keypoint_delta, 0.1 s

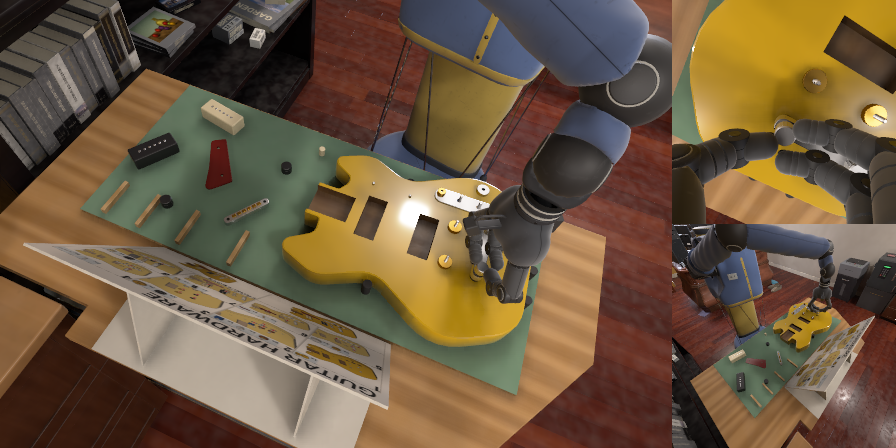R 288 632 317, 0 100 -1, -7 1 100, 4, tips 0 -17 158, 15 17 160, -15 3 157. Base. Camera 716, 6 85 52, 100 -8 0

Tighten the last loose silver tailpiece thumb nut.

R499502497491501506509501494t500507497i500493497m500500500 B500500500
